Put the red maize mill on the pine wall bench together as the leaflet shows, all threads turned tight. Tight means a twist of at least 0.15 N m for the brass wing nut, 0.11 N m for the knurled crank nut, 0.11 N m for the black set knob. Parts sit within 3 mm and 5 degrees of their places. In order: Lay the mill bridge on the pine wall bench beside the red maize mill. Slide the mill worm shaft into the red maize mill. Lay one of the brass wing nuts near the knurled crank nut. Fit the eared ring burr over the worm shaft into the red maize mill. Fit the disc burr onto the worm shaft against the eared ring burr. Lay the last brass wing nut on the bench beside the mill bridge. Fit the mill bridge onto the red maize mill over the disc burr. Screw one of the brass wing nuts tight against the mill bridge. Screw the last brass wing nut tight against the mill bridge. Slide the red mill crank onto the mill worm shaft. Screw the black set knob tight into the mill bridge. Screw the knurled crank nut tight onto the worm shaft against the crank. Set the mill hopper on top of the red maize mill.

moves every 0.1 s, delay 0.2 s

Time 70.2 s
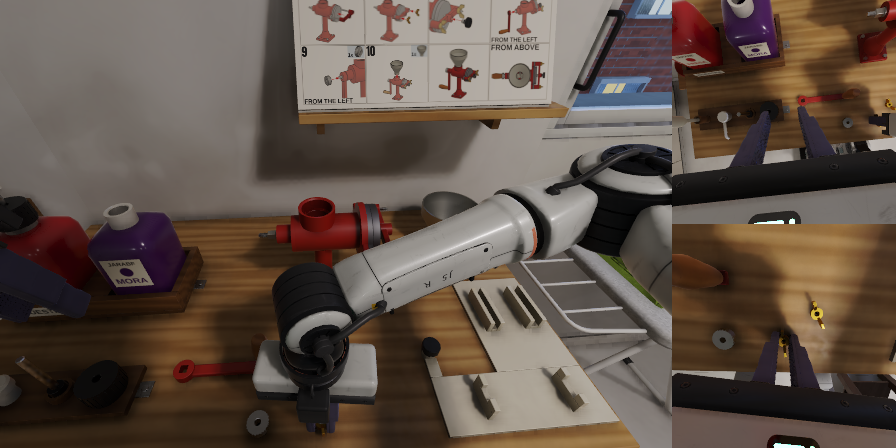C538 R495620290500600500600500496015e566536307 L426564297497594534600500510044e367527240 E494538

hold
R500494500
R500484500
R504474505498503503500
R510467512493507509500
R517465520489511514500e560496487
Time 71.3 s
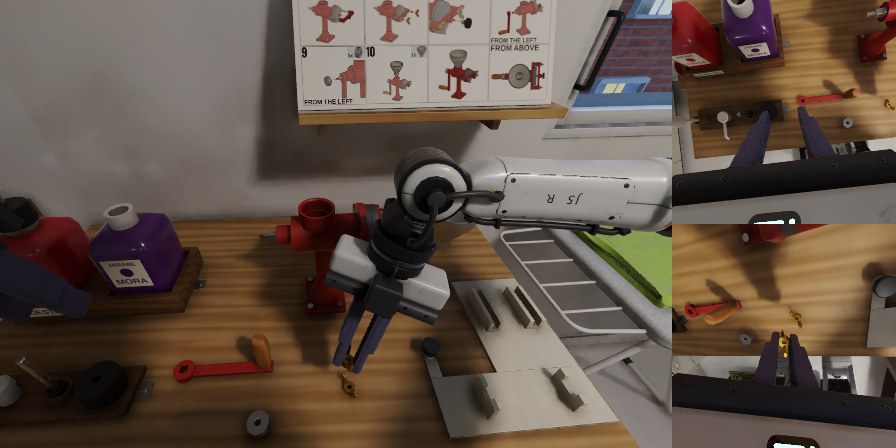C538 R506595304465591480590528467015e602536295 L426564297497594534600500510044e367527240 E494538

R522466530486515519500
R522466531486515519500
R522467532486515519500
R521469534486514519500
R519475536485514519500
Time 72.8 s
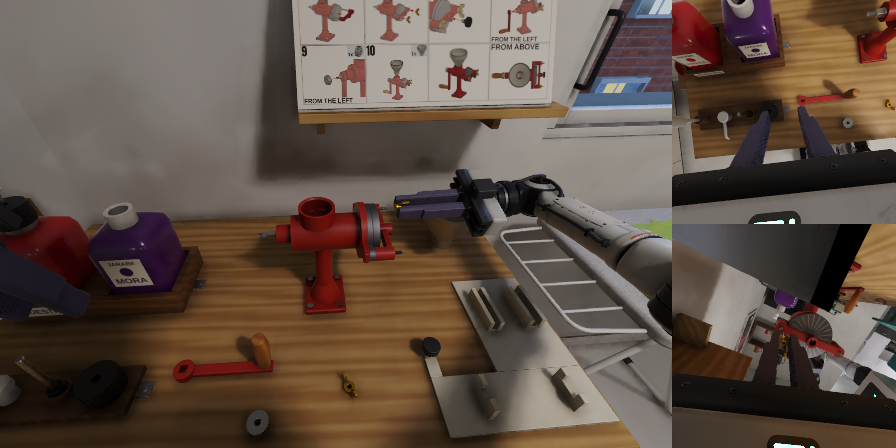C538 R528577364400500491508526404015e593561296 L426563297497594534600500510044e367527240 E494538

hold
hold
R499500499
R497500499501500500500
R495501499
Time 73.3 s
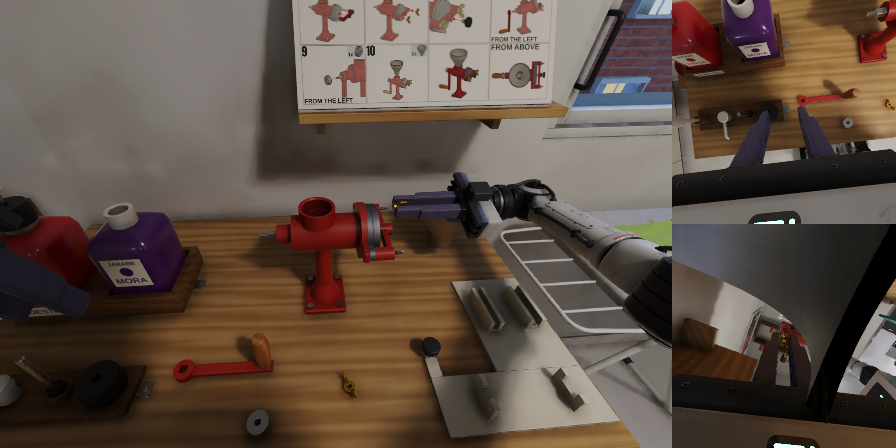C538 R527577365400500492508525404015e593561297 L426563297497594534600500510044e367527240 E494538

R495501499501499501500
R495500499
R494499499
R494499499
R495500499
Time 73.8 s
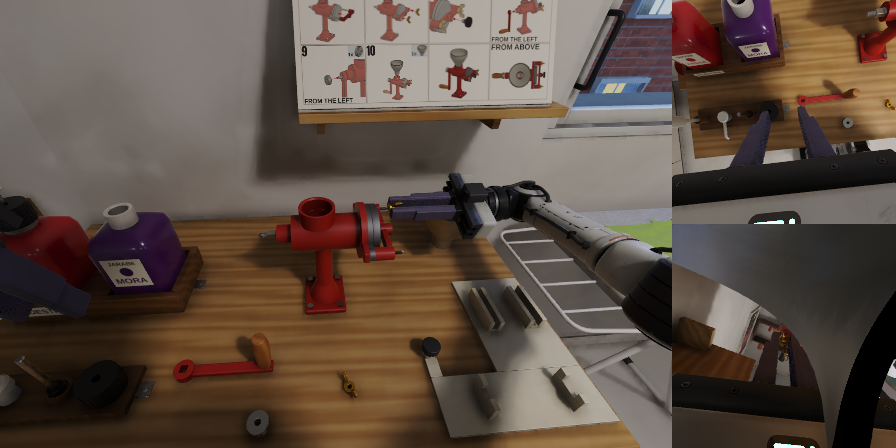C538 R524578364400499491508527404015e592562297 L426563297497594534600500510044e367527240 E494538

R495500500
R495500500
R494500500
R494500500
R495499500
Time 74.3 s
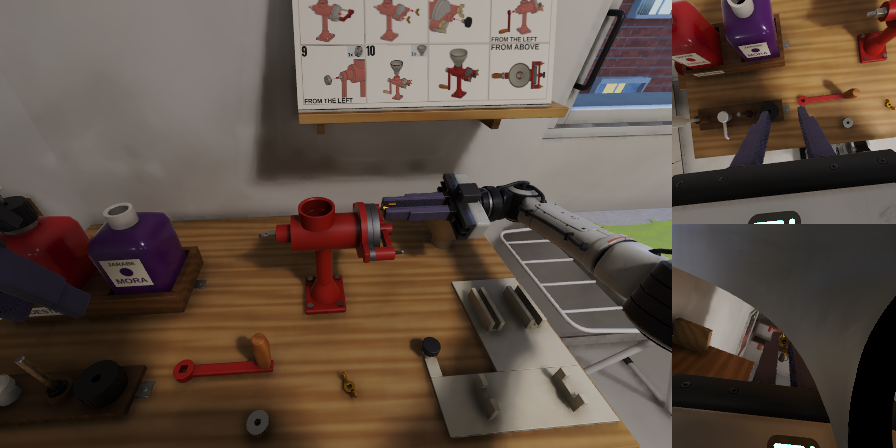C538 R521578364400499491508527404015e592563296 L426563297497594534600500510044e367527240 E494538

R495499500
R494499500
hold
R499500500
hold
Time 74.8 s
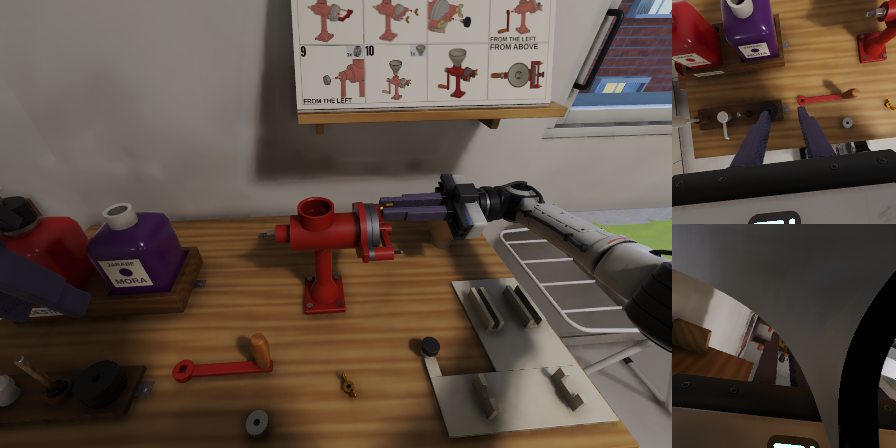C538 R521578364400499491508527404015e592563296 L426563297497594534600500510044e367527240 E494538

hold
hold
hold
hold
R498499501500500500527
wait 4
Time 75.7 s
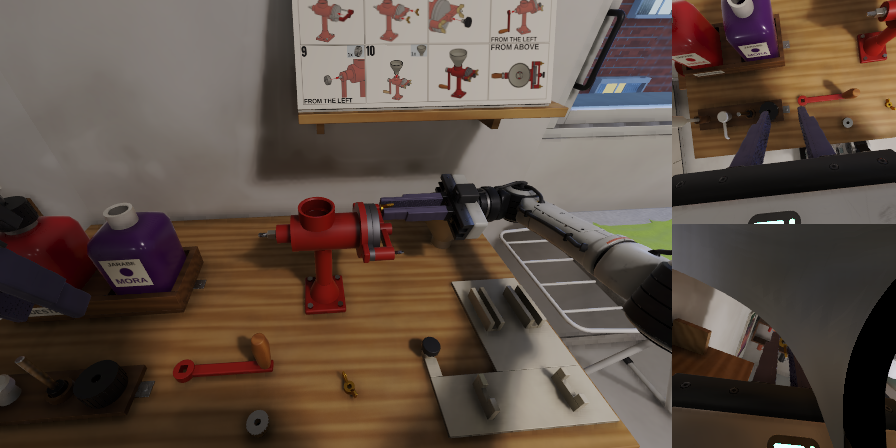C538 R521578364400499491508526404021e592563296 L426563297497594534600500510044e367527240 E494538

hold
R502500499
R506501497500504499500
R510503495500508499500
R508511496
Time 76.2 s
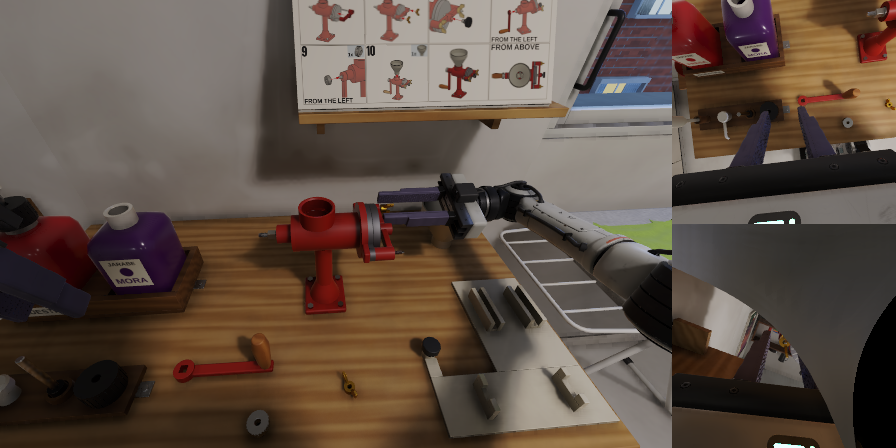C538 R521578364400499492508527404042e596563294 L426564297497594534600500510044e367527240 E494538

R503519499
R499518496
R500512489
R502505490
R501502496
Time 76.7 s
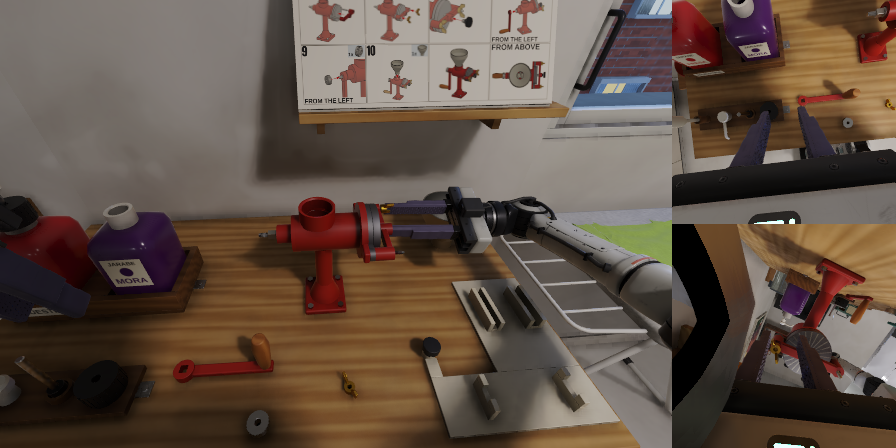C538 R524584361400500498502527404042e602567289 L426564297497594534600500510044e367527240 E494538

hold
hold
R500500500
hold
R500499495500501500500
R502498487
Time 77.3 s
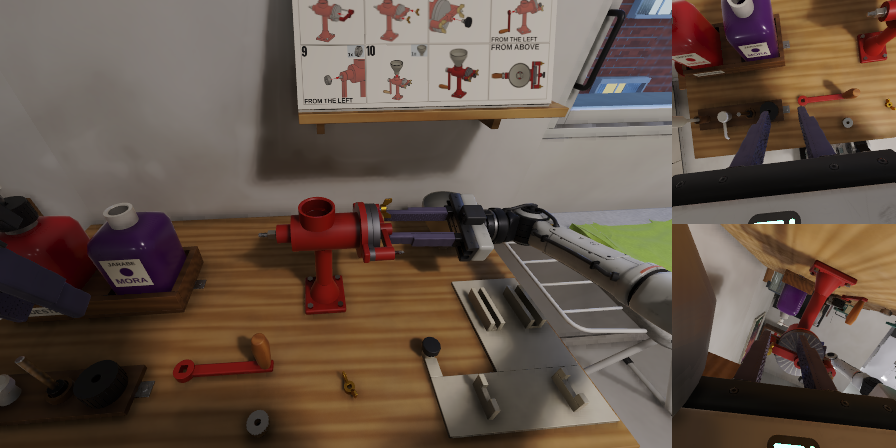C538 R524585359400500498502527404042e602567289 L426563297497594534600500510044e367527240 E494538

R503493483
R502485486
R501478492
R500475497
R500478504
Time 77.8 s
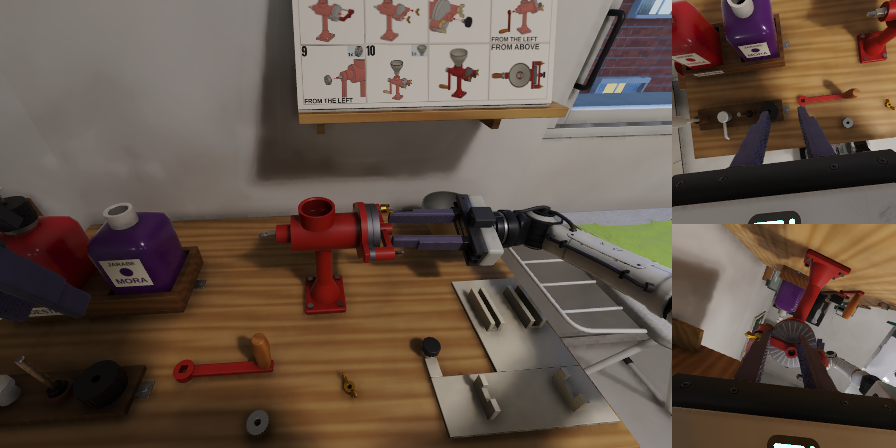C538 R525580353400500499501526404042e611565282 L426563297497594534600500510044e367527240 E494538

R499486511
R499495516
R498501519
R498510517
R499518512
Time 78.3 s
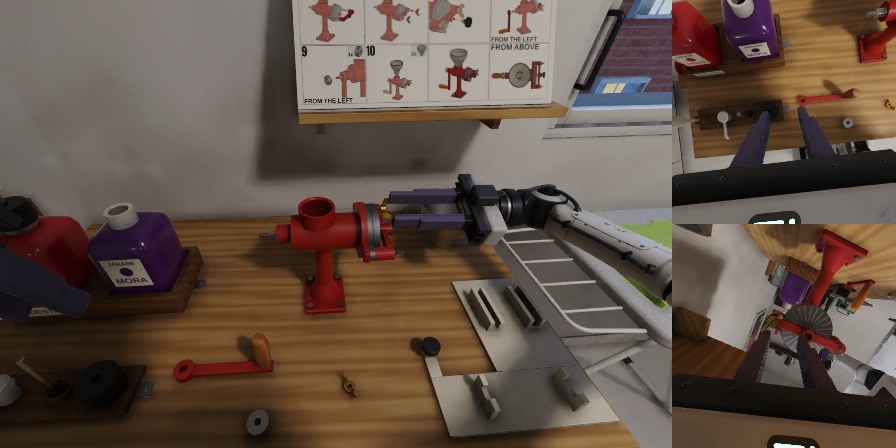C538 R524574359400500499501527404042e607563287 L426563297497594534600500510044e367527240 E494538

R499524506
R500525500
R500520493
R501512487e512502491
R501503484
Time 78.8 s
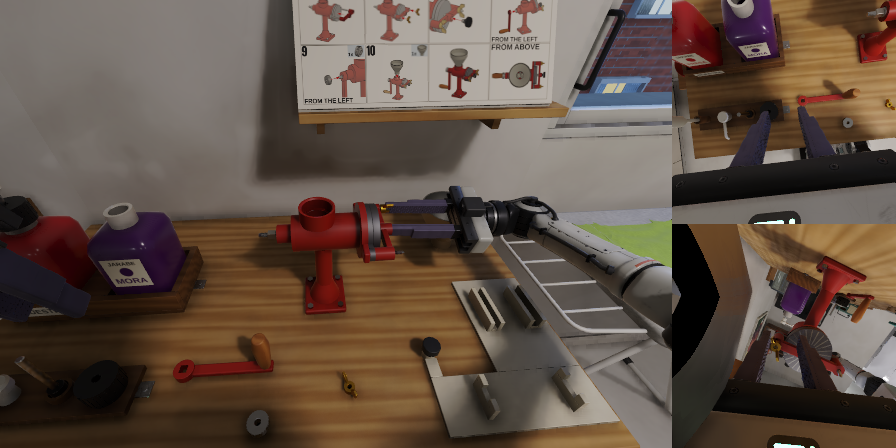C538 R524584361400500499501527404042e601567289 L426564297497594534600500510044e367527240 E494538

R502495482
R502487484
R501479489
R500476495
R500476502
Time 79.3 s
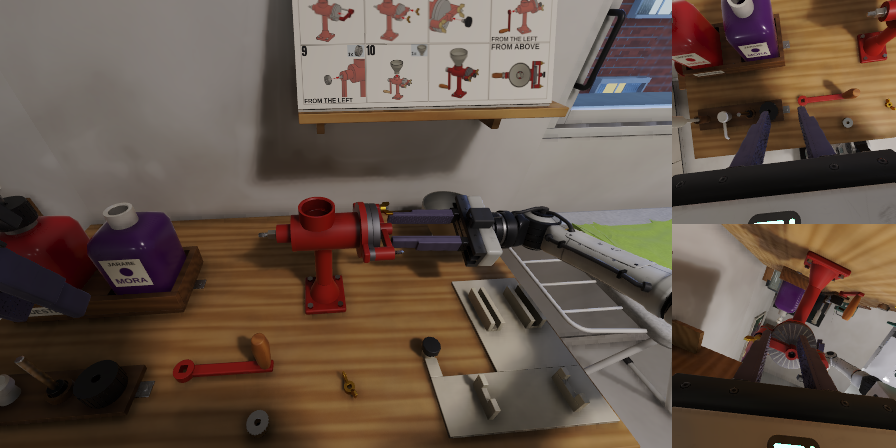C538 R524581353400500499501526403042e611565283 L426563297497594534600500510044e367527240 E494538

R499483509
R499491515
R498498517
R498508517
R498517514
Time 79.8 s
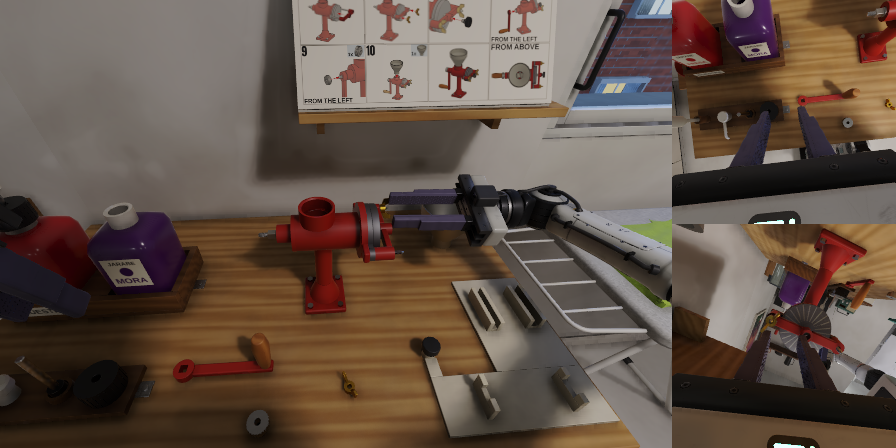C538 R524573358400500499501526404042e608563287 L426563297497594534600500510044e367527240 E494538

R499523510
R500524503
R500521495
R501514489
R501508484
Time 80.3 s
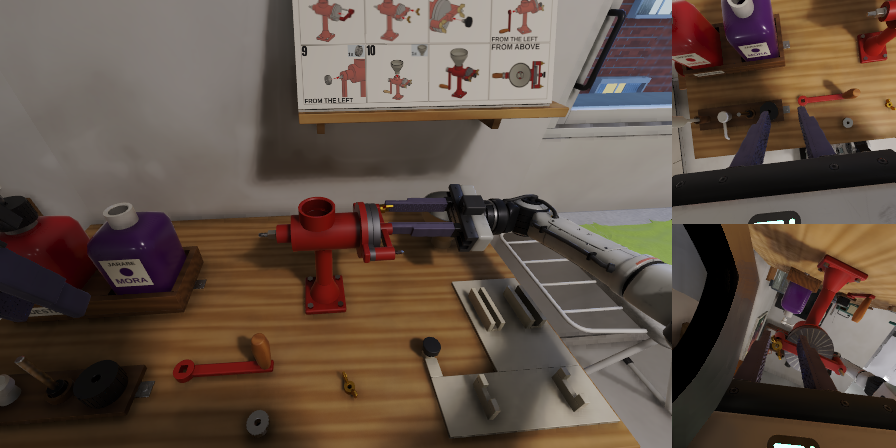C538 R524583362400500499501527404042e601567290 L426563297497594534600500510044e367527240 E494538

R501499483
R501489483
R501481487e518489490
R501477492
R501476499
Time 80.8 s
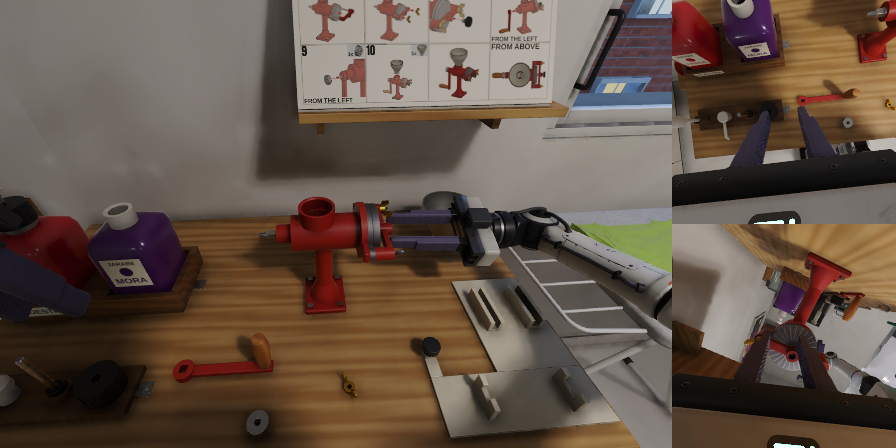C538 R524582354400500500501526403042e610566283 L426563297497594534600500510044e367527240 E494538

R500481507
R499489514
R498494517
R498502517
R498513515
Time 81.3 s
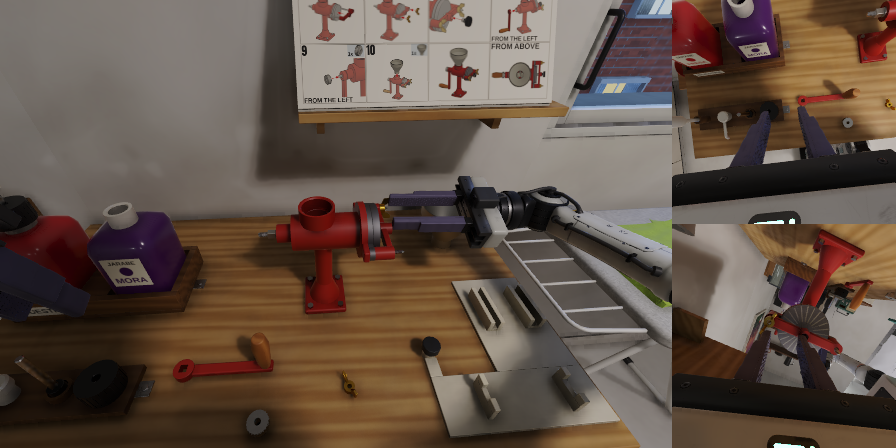C538 R524573358400500499501526404042e608562286 L426563297497594534600500510044e367527240 E494538

R499522510
R499526506
R500523499
R501515491
R501508485
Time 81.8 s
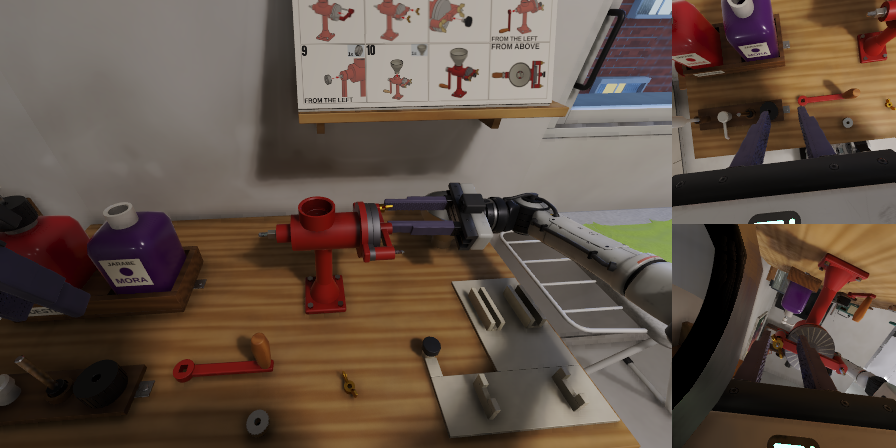C538 R523583362400500499501527404042e601566290 L426563297497594534600500510044e367527240 E494538

R501503482
R501495482
R501484486
R501477491
R501474496e509487498
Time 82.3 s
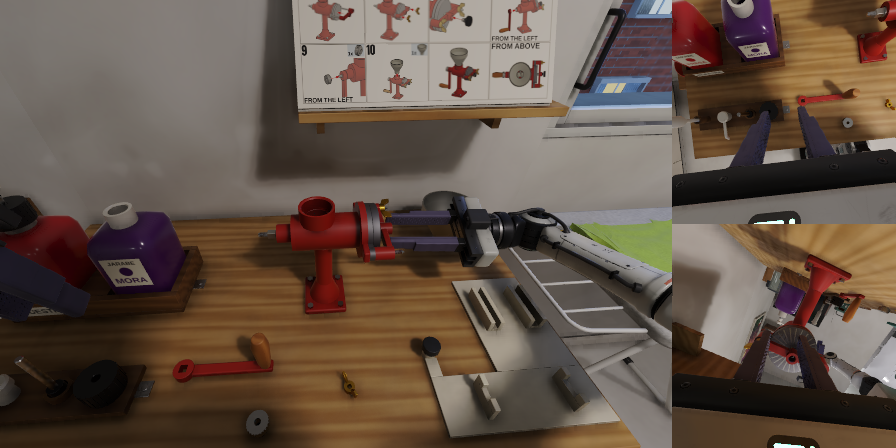C538 R524582354400500500500526403042e610567283 L426563297497594534600500510044e367527240 E494538

R500478504
R499486512
R498494516
R498500518
R498509516
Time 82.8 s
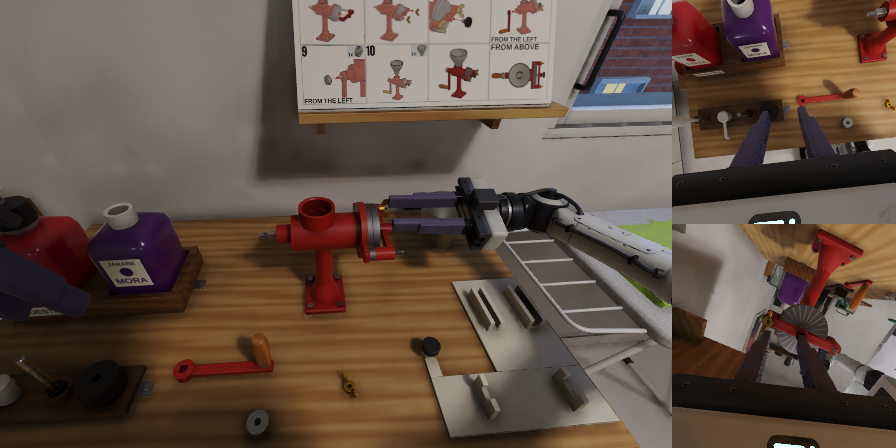C538 R524573357400500499501526404042e609563286 L426563297497594534600500510044e367527240 E494538

R499518512
R500518506
R500511502
hold
hold
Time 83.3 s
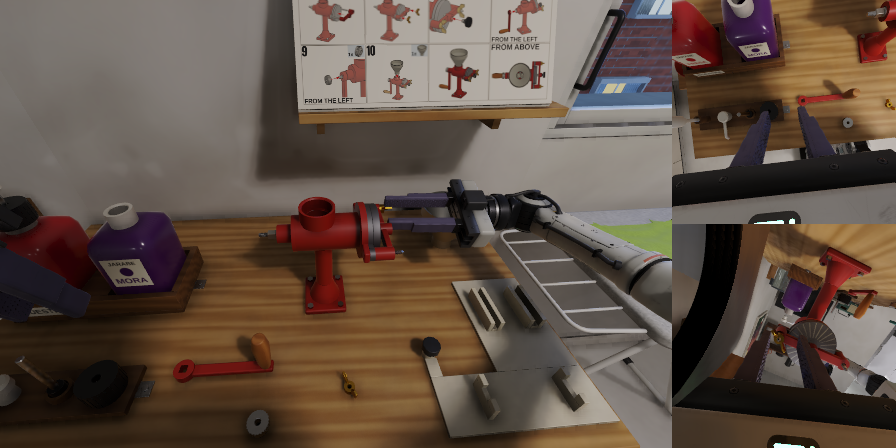C538 R523579362400500499501527404042e602565290 L426563297497594534600500510044e367527240 E494538

hold
hold
hold
R501500500
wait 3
R500501500
R500503501
R500505501
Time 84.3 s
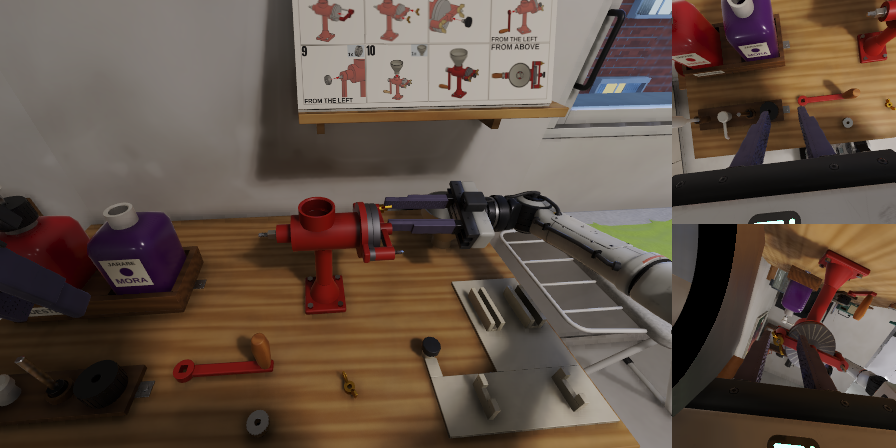C538 R523580362400500499501527404042e602565290 L426563297497594534600500510044e367527240 E494538

R500506500
R500506499
R500506498
R500505498
R500506497
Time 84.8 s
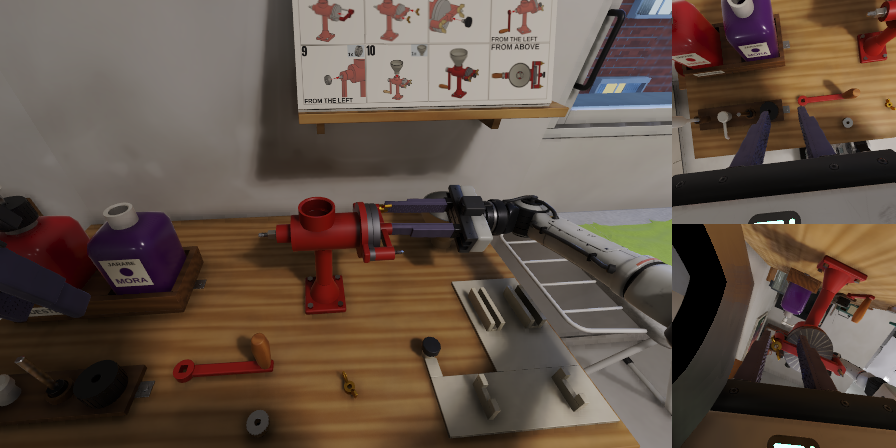C538 R523582362400500499501527404042e601566290 L426563297497594534600500510044e367527240 E494538

R500505495
R500505494
R501504492
R501504491
R501504491
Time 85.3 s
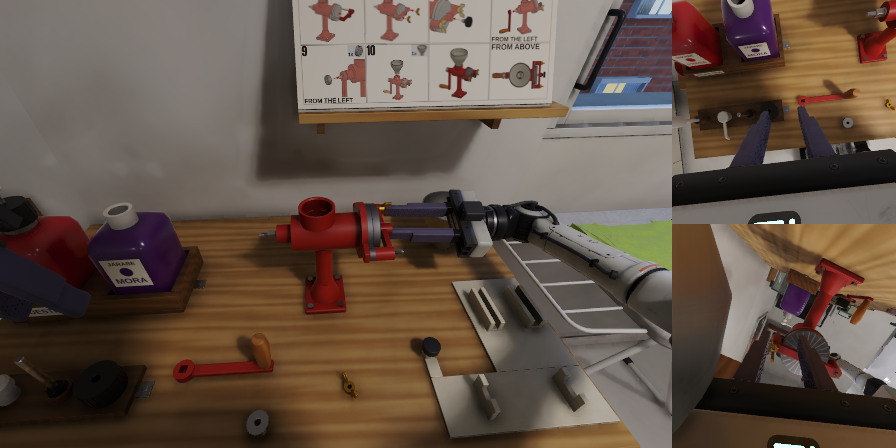C538 R524584361400499500500527404043e603567288 L426563297497594534600500510044e367527240 E494538

R501504489
R501504487
R501504486
R501499499500500500500
R501499499500499500507
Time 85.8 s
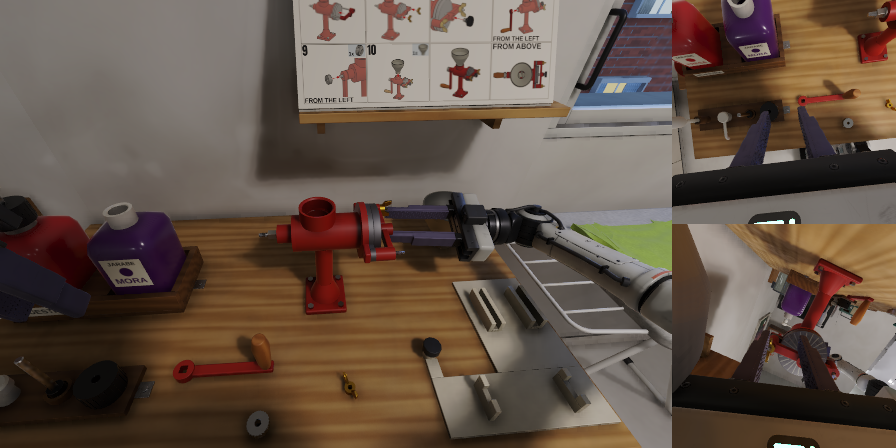C538 R524584359400499502498526404045e606568285 L426564297497594534600500510044e367527239 E494538

R501499498501499500500
hold
hold
hold
R509498501500498500507
R518497502501496499500
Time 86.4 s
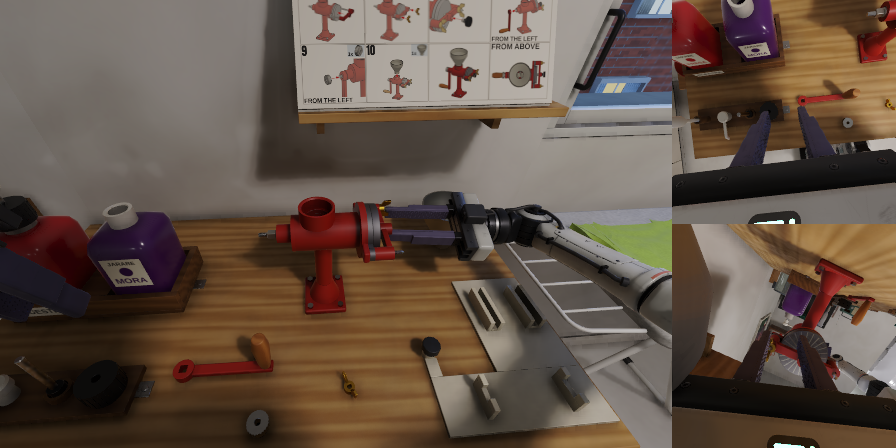C538 R524584360400499503497527404043e605568286 L426563297497594534600500510044e367527240 E494538

R520499495506492495500
R515503484511487490500
R505507472516484486500
R497510463519483485500
R495512459520482484500
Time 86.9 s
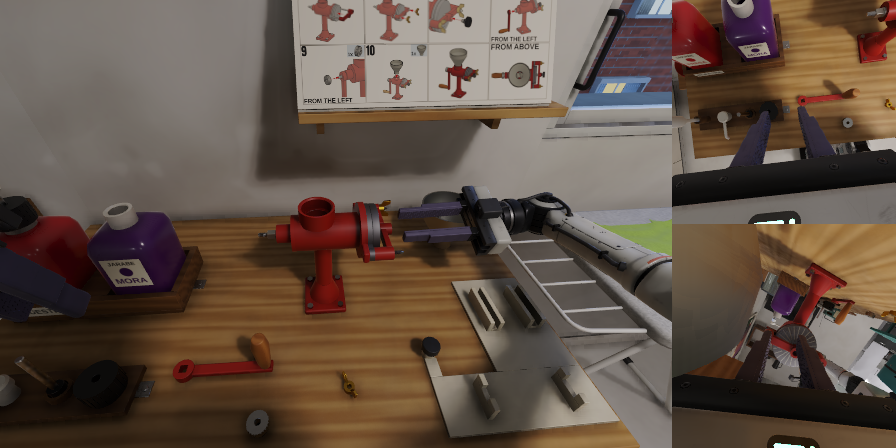C538 R531584356401510488515537408040e603562290 L426563297497594534600500510044e367527240 E494538

R495512460520481484500
R495512461520481484500e513482496
R495512462520481484500
R494512463520481484500
R493513465519481484500
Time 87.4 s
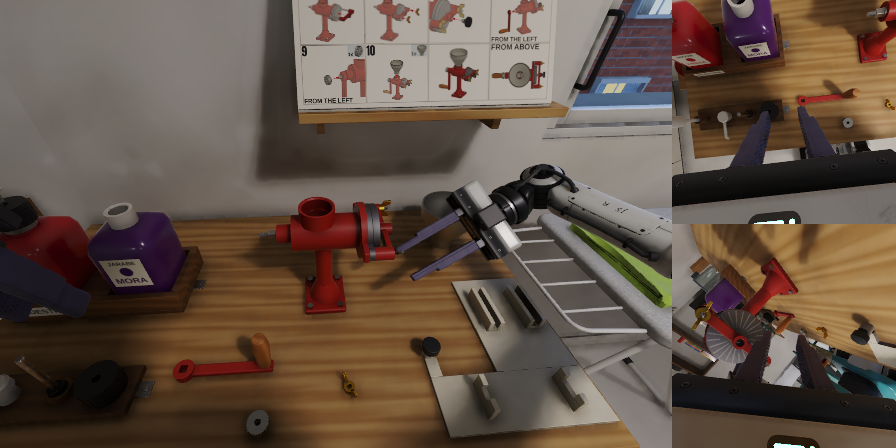C538 R529591334418547467557556440040e612554286 L426563297497594534600500510044e367527240 E494538

R490513468519481484500
R487513471519481484500
R484513473519480485500
R482513475518480485500
R479513478518480484500
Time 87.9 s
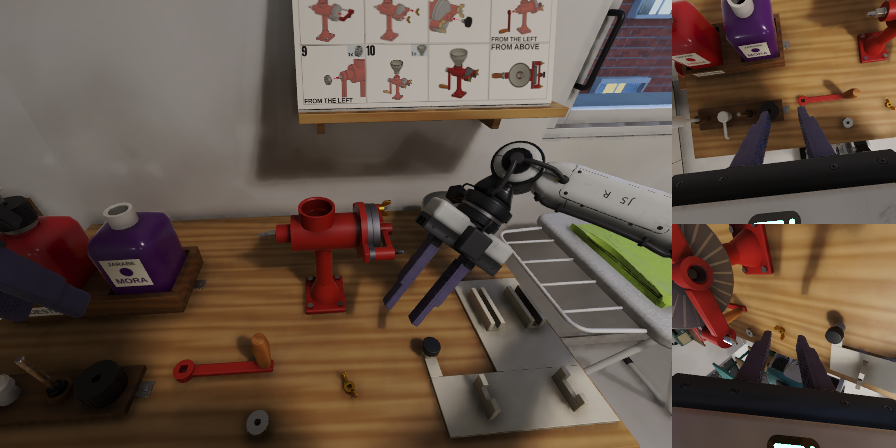C538 R523598317451581467587548487040e611547288 L426563297497594534600500510044e367527240 E494538

R477514481518480484500e466485525
R476513482518480484500e458486526
R476512483517480485500e451488525
R479510486514483487500
R484507490511487490500
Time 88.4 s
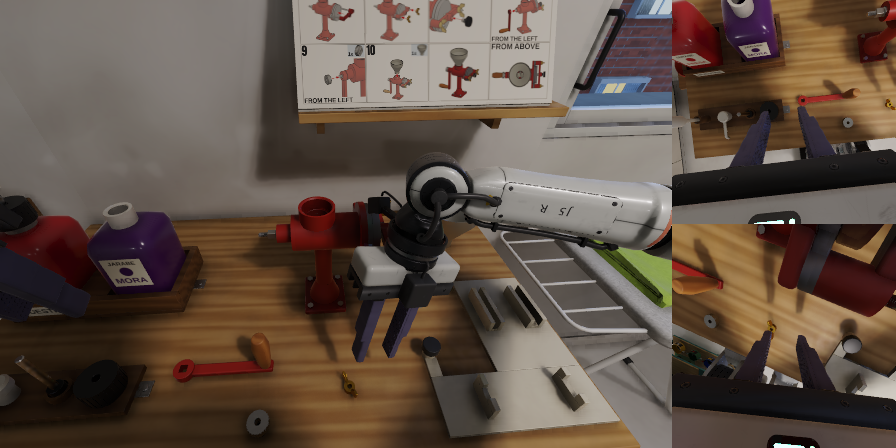C538 R511605305488598487593516534040e590540302 L426563297497594534600500510044e367527240 E494538

R491503495506493495500
R497502498502498499500
hold
hold
hold
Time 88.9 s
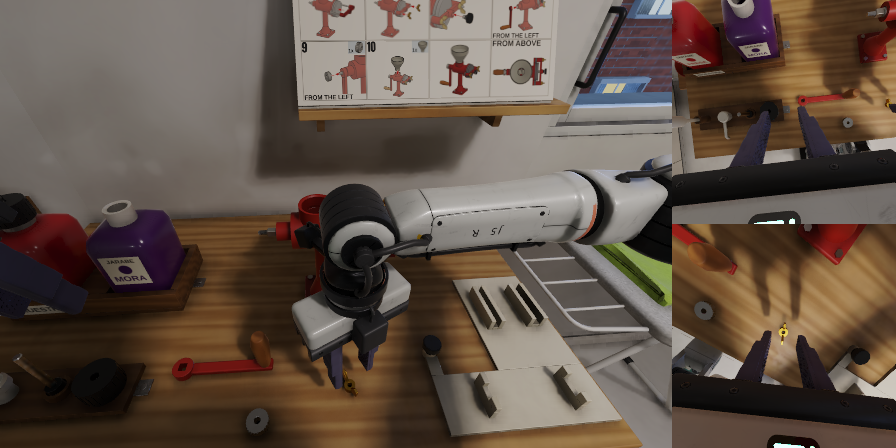C538 R505607302501600501587499550040e579537305 L426562297497594534600500510044e367526240 E494538

hold
hold
R499500500
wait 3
R501514500 Le499497499
R501527499500499501500
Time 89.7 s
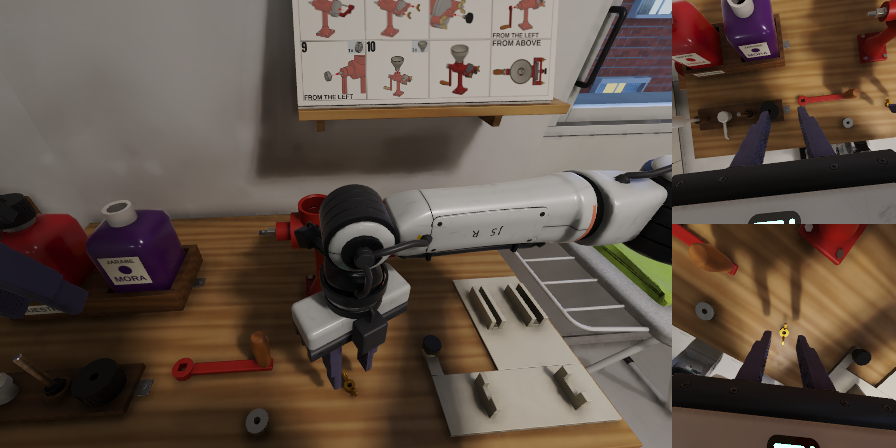C538 R505607301501600500587499550040e579537305 L426562297497594534600500510044e367526240 E494538

R501528500
R501522500
R500511500500500500500
hold
hold
